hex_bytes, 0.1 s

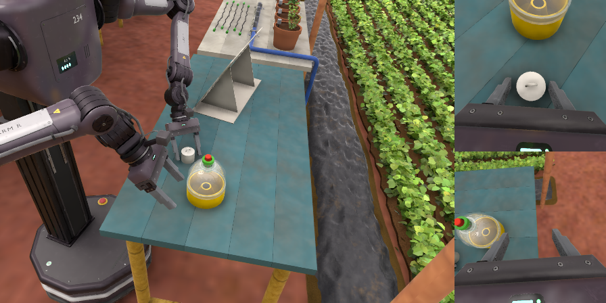R -71 598 527, 60 79 -6, -10 0 -99, 80. L -64 778 857, 26 79 -55, -90 0 -43, 70. Base. Camera 802, 6 66 75, 100 -10 0

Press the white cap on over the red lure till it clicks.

8008008008008008004538008008008008008005E0800800800
